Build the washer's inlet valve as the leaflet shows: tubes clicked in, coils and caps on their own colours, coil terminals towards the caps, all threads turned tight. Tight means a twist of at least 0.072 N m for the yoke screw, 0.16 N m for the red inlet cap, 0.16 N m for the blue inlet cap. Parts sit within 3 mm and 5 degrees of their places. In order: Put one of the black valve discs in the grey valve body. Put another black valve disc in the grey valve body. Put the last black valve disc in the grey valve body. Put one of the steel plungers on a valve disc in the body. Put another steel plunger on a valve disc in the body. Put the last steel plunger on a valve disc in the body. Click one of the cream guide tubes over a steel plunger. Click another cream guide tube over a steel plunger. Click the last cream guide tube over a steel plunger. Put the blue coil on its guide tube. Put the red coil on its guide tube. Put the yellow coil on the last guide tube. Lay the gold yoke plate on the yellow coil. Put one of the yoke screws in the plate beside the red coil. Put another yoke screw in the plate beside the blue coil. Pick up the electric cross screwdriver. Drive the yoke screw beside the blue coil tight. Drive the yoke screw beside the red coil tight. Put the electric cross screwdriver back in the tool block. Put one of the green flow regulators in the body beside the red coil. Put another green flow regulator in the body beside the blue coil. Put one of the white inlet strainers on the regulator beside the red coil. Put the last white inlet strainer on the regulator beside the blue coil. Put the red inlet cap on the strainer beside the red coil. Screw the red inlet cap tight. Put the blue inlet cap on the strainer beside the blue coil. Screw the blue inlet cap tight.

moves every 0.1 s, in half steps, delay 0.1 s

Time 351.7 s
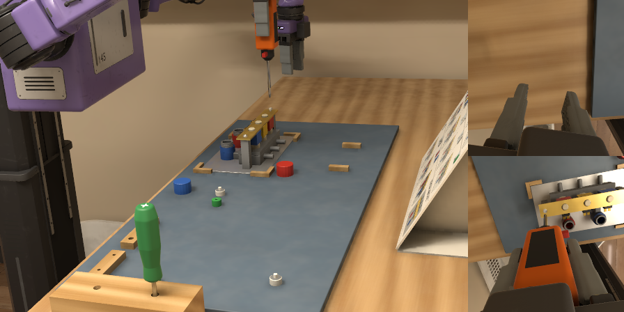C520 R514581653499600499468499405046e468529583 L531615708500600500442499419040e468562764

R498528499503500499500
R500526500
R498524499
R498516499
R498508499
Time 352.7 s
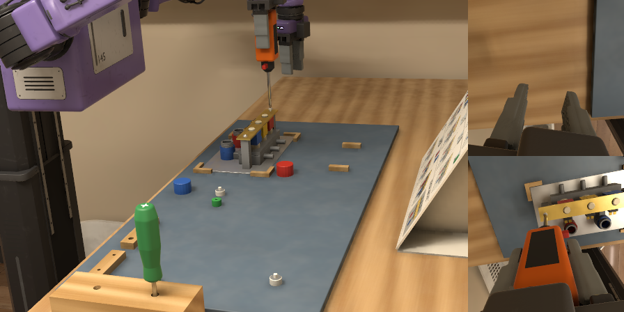C520 R513586653500600500468500405046e469532581 L531615708500600500442499419040e468562764

hold
hold
R499508502
R499510502
R499512502
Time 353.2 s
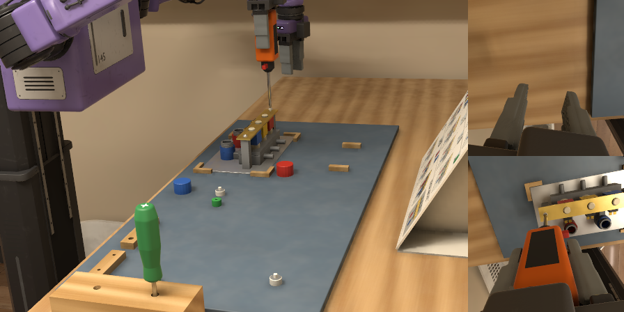C520 R513586653500600500468500405046e469532581 L531615708500600500442500419040e468562764

hold
hold
R500512500
R500514500
hold
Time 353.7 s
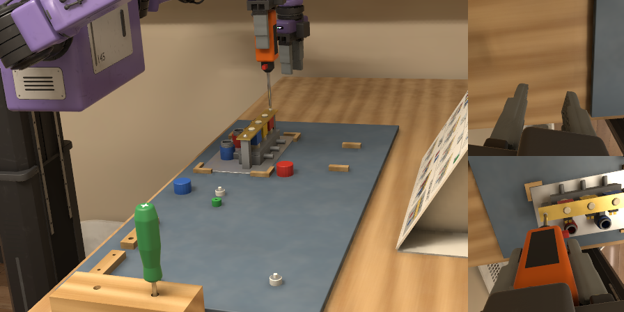C520 R513587653500600500468500405046e469532581 L531615708500600500442500419040e468562764

R499512502
hold
hold
R500512500
R500514500
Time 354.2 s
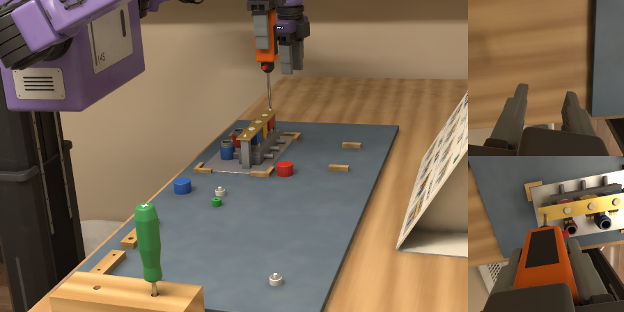C520 R513587653501600500468500405046e469532581 L531615708500600500442500419040e468562764

hold
hold
R499512502
hold
R499512502
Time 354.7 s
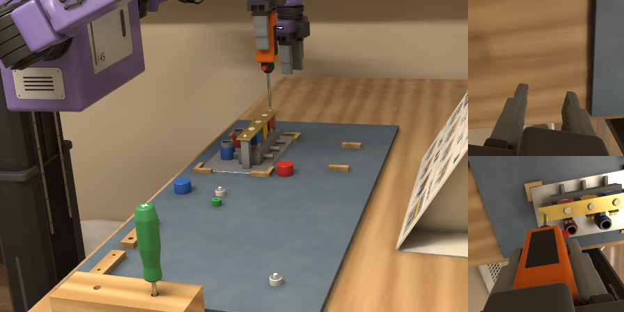C520 R513587653501600500468500405046e469532581 L531615708500600500442500419040e468562764

hold
R500514500
hold
hold
hold
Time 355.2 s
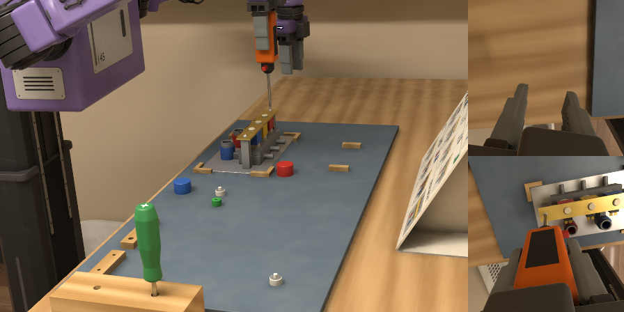C520 R513587653501600500468501405046e469532581 L531615708500600500442500419040e468562764

hold
hold
R499512502
R499514502
hold
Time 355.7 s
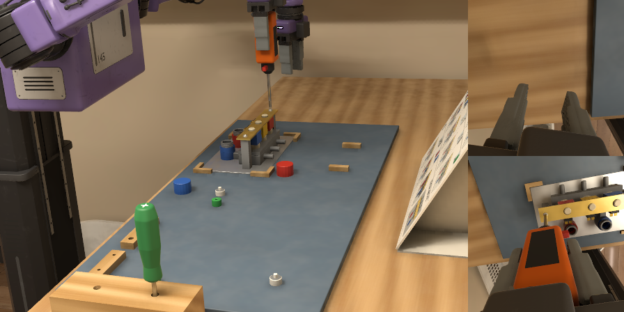C520 R513587653501600500469500405046e469532581 L531615708500600500442500419040e468562764

hold
R500514500
hold
hold
hold
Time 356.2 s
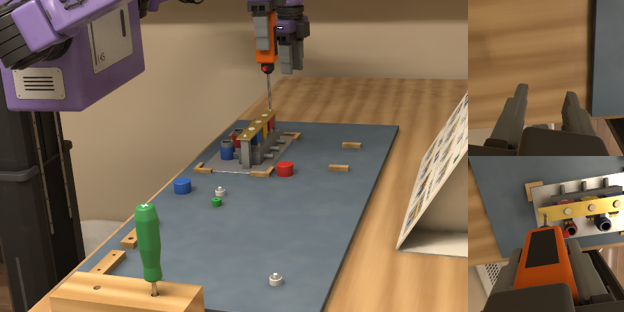C520 R513587653501600500470500405046e469532581 L531615708500600500442500419040e468562764

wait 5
R500512500
hold
R500514500
hold
hold
R500508500501498503500
R500504500499490502500
R500496500499486502500
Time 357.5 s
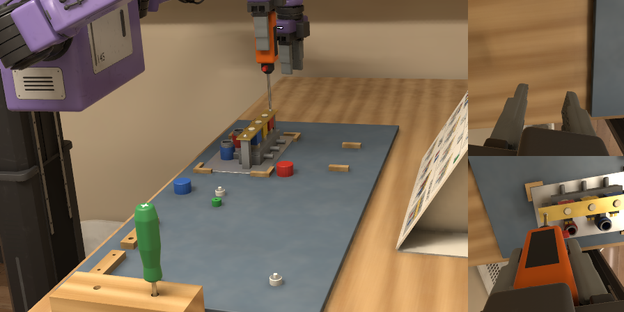C520 R513587653501600500470500405046e469532581 L531615708500600500442500419040e468562764

R499488502499486502500
R498472499500490500500
R496456495
R491448477500498500500e491480480
R481450452
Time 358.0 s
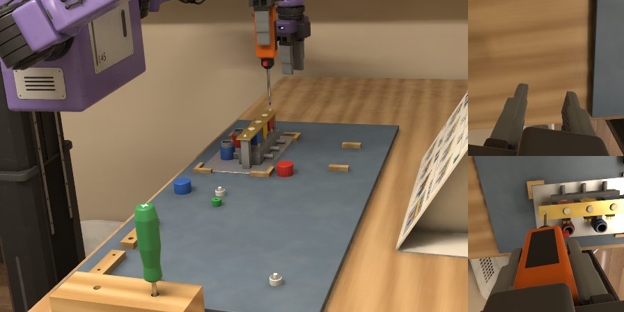C520 R513583652500600500477500403046e468531581 L531615708499600500442499419040e468562764

R468464411
R457476373500502500500e472476369
R447488348e459486344
R441494335499504502500e444496337
R439498331e431502343
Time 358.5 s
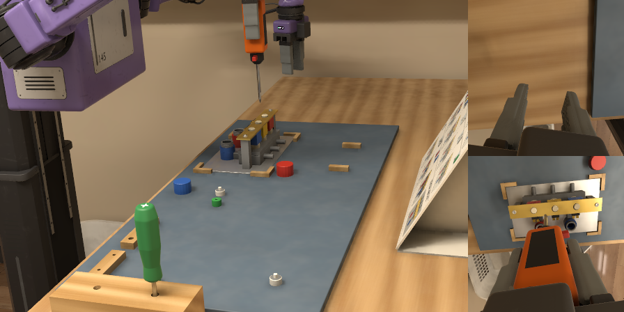C520 R505578629501600501476501403046e462527557 L531615707499600500442499419040e468562764

R439500331499504502500e416508348
R439500331e404516356
R437500330499504502500e393524366
R437500330e384532377
R437500330e376538389
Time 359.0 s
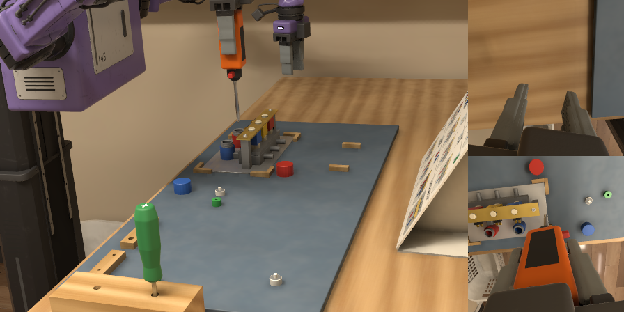C520 R494578599501600501474501403046e447529533 L531615708499600500442499419040e468562764

R439500331499502502500e369544403
R439500331e364552416
R439500331499504502500e363556432
R439500331e366562446
R439498331e369564460
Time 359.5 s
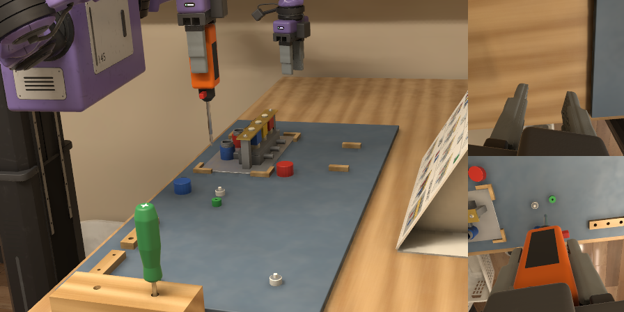C520 R481578563501600501472501404046e416541512 L531615707499600500442499419040e468562764

R439500331499502502500e379568474
R439500331
R439500331499504502500
R439500331
R439500331
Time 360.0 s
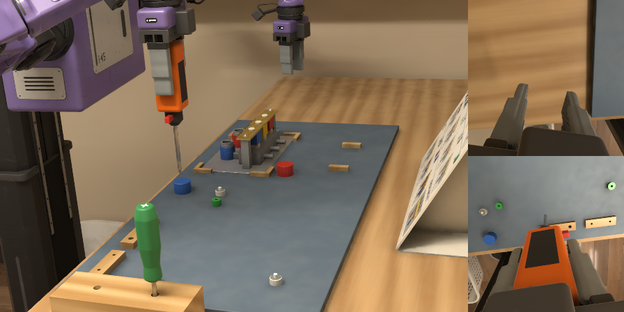C520 R470578533501600501471501404046e396552508 L531615707499600500442499419040e468562764

R439500331497502501500
R439500331
R439500331497504501500
R439500331
R440502332499504502500
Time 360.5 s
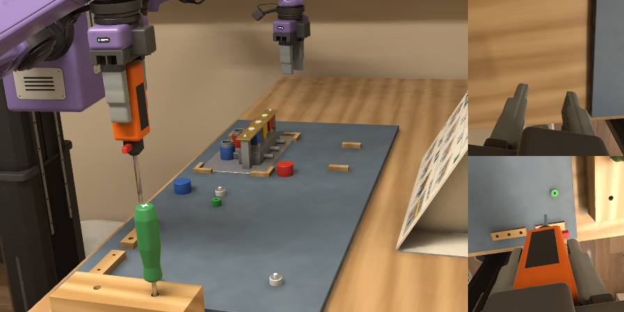C520 R456578497501600501469501405046e382562510 L531615707500600500442499419040e468562764

R442504338
R449516359
R458528386497502501500
R473538426
R485538460
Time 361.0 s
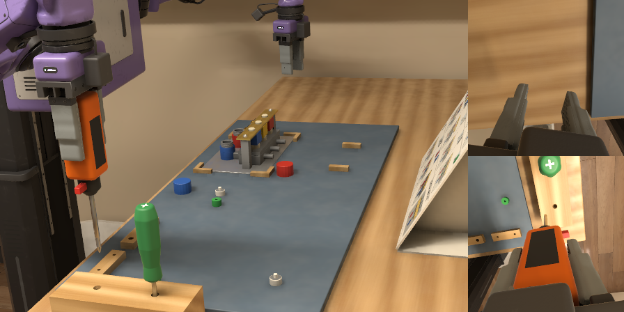C520 R446582470500600501467501405046e382563510 L531615707500600500442500419040e468562764

R495526485
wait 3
R499498502
hold
R501504503
R502516504
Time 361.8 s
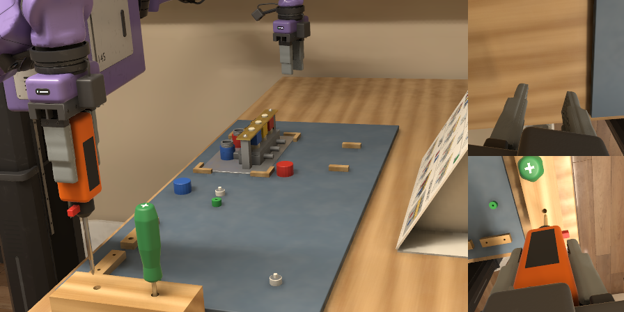C520 R446585468500600500467500405046e381564511 L531615707500600500442500419040e468562764

R502528504
R502536504
R502542501
R500550500
R500560500
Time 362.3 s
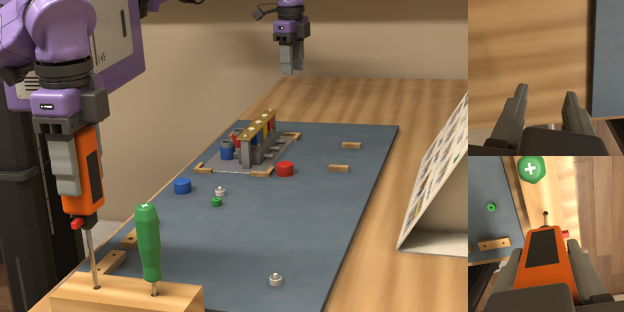C520 R446592469500600500467500405046e380567511 L531615707500600500442500419040e468562764

R499568502
R499568502
R499558502
R499538502
R499520502
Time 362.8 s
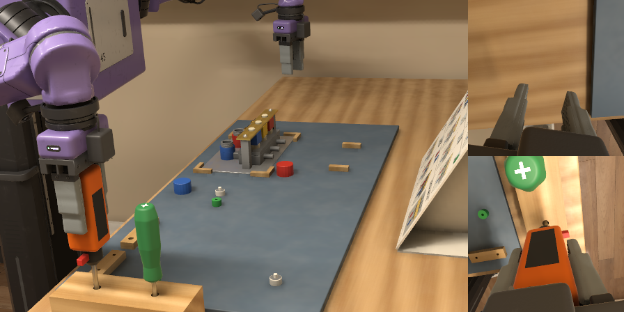C520 R446605469500600500467500405046e377571513 L531615707500600500442500419040e468562764

hold
hold
hold
hold
R500502500502500501524
hold
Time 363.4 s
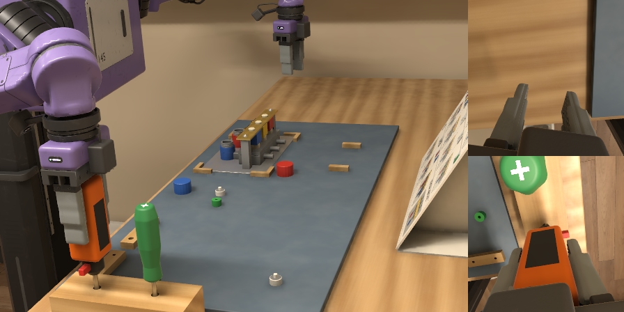C520 R446606469500600500467500405046e377571513 L531615707500600500442499419040e468562764

hold
hold
R500488500
R499468502
R500434500
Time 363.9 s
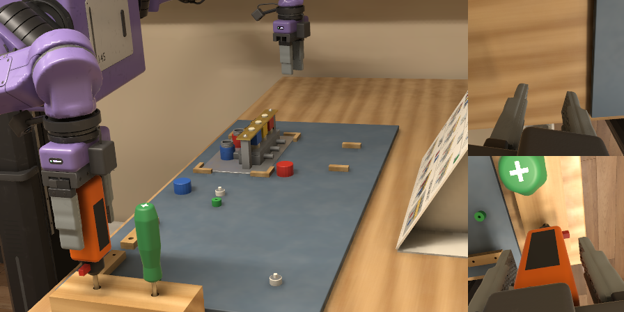C520 R446606469500600500467500405070e378571513 L531615707500600500442499419040e468562764

R500396500
R502378504
R505382510
R512414526500500500468
R521452549
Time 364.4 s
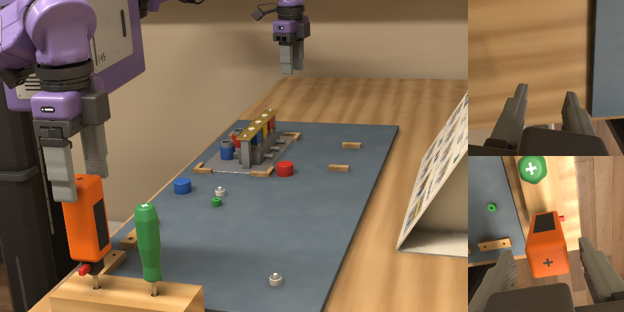C520 R447587470500600500467500405070e381564511 L531615708500600500442499419040e468562764

R530506569
R537556585
R539602588
R537632587
R535650579
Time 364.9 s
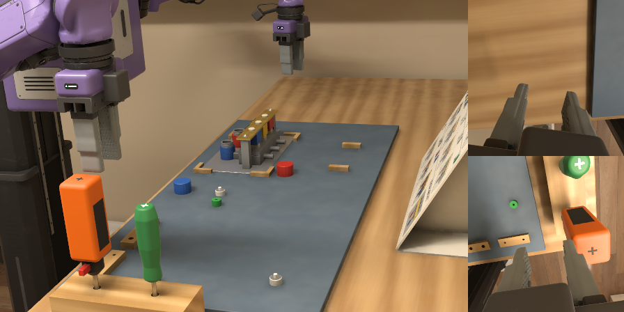C520 R453592484500600500467500406038e379567512 L531615708500600500442499419040e468562764

R529660570
R524658555e487530509
R516646538e490528508
R509620523
R504588512
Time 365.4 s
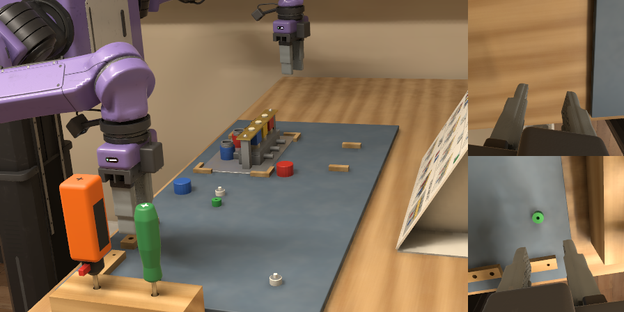C520 R458622495499600500467500406038e377572513 L531615708500600500442499419040e468562764

R501556506
hold
R500512500
hold
hold
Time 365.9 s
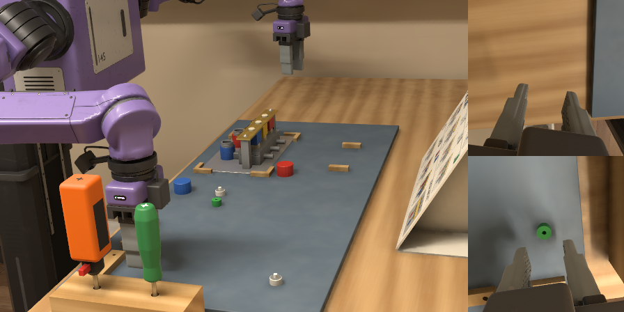C520 R459631496500600500467500405038e376573513 L531615708500600500442499419040e468562764

hold
R506508499
R509518496
R516530494
R519538493
R515536495
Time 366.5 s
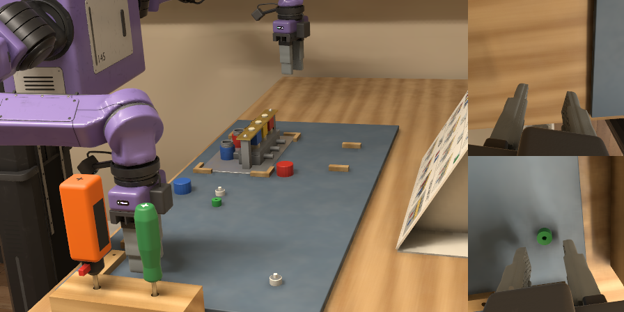C520 R460634496500600500467500405038e379571512 L531615708500600500442499419040e468562764

R508528498
R503516499
R500508500500500500462
hold
hold
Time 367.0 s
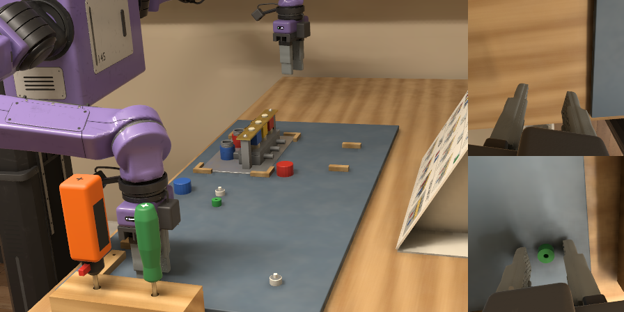C520 R462639495500600500467500405036e381569511 L531615708500600500442499419040e468562764

hold
R500496500
R500480500
R501458503
R503418514
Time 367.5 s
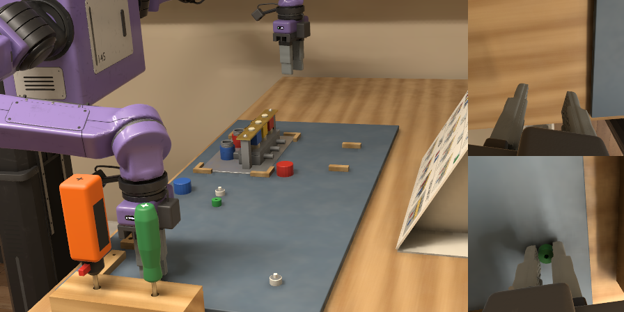C520 R462637495500600500468500405017e380570512 L531615707500600500442499419040e468562764

R505388529
R512380560
R519396590
R525432625
R531462650
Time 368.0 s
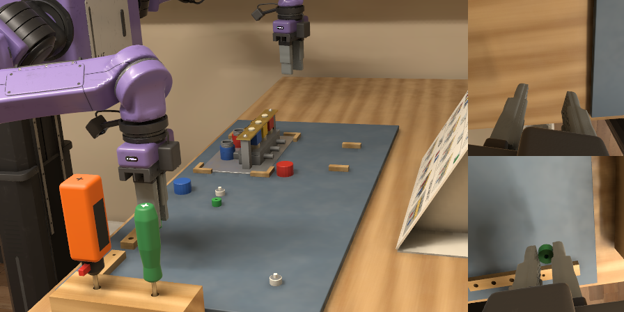C520 R465617507500600500467500405017e381568511 L531615708500600500442500419040e469562764

R535486666
R535496673
R535500673
R534500675
R534500675
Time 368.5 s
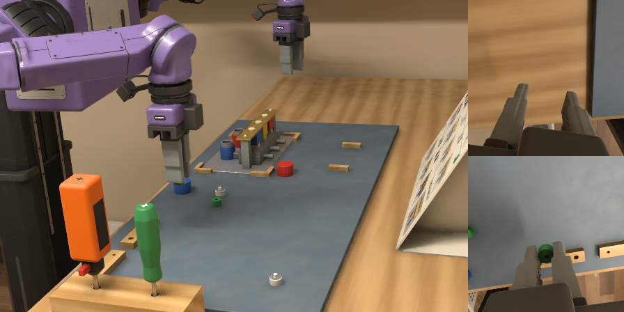C520 R472615540500600499467499406017e395555508 L531615708500600500442500419040e469562764

R534502675
R534502675
R535502676e657414559
R535500676e658428576
R535500676e654442593
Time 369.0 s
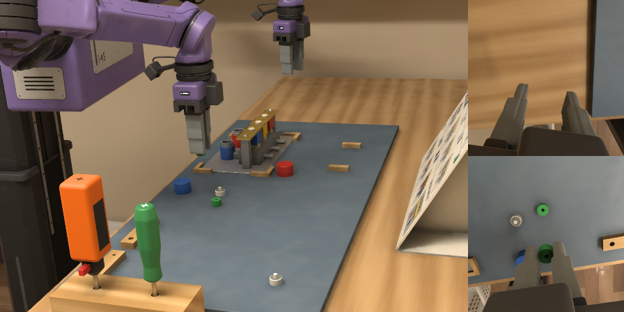C520 R480615574499600499467499406017e425536516 L531615708500600500442500419040e469562764

R535500676e646452606
R533502677e637464620
R534502678e625474631
R534500678e612484637
R534500678e598494645
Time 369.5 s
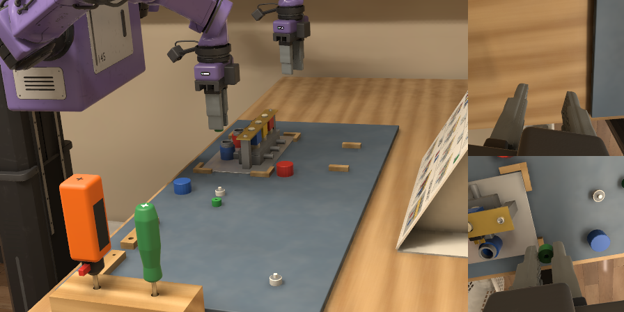C520 R487615608499600499467499405017e452528539 L531615708500600500442500419040e469562764

R534502675e584504648
R533510670e571514646
R529520656e559526639
R522540623e544534613
R515554585e533540582
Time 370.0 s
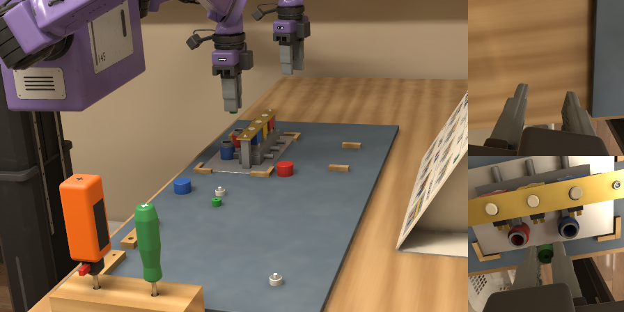C520 R494617640499600499467499405017e467531567 L531615708500600500442500419040e469562764

R509558546e521536549
R503550521e515530526
R501534506501500498500e508520510
R499518502
hold
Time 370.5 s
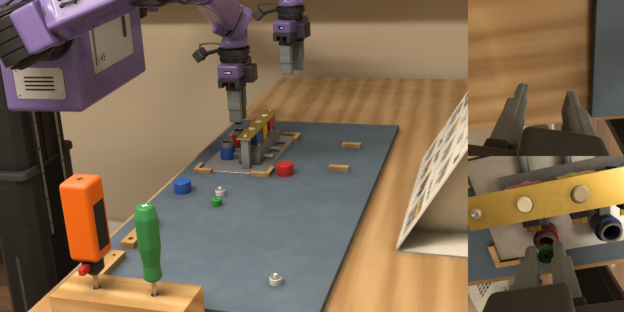C520 R495626645500600500467500405017e470536573 L531615707500600500442499419040e468562764

hold
hold
R499506502
R497512501
R497518501
R500520500
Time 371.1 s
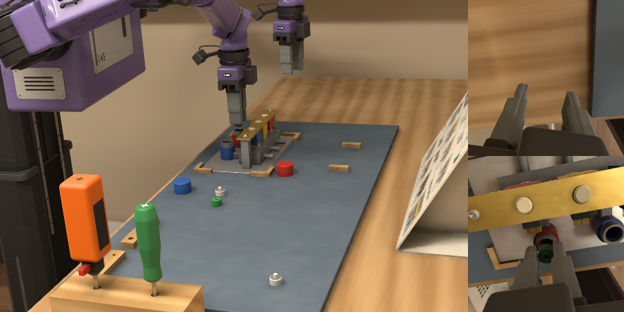C520 R495627645500600500467500405017e470537574 L531615708500600500442499419040e468562764

R500520500
R500516500
R500512500
hold
hold
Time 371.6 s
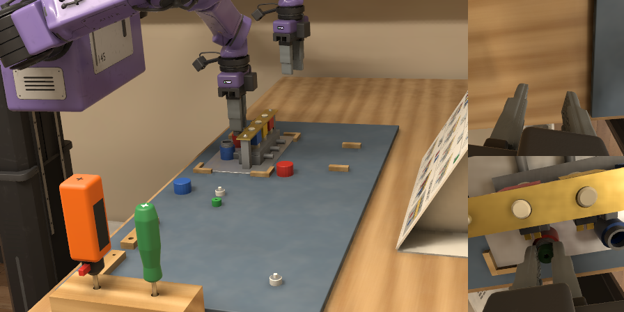C520 R495631646500600500467500405017e471538574 L531615708500600500442499419040e468562764

hold
hold
R500500500500500500510
hold
hold
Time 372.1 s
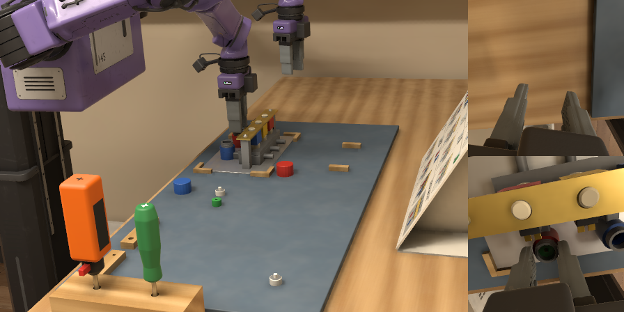C520 R495631646500600500467500405027e471538574 L531615708500600500442499419040e468562764

hold
R498490499
R498472499
R499448494e491476485
R497426486e484464473
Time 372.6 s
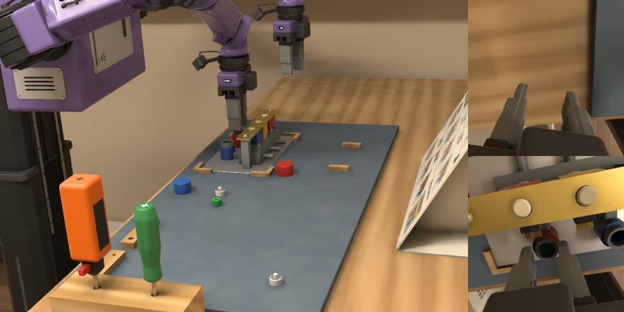C520 R495628646500600500467500405027e470536574 L531615708499600500442499419040e468562764

R494422461e477458450
R488430426e468456423
R481452388500500500511e459464393
R476472357e446476371
R474488339e435488360
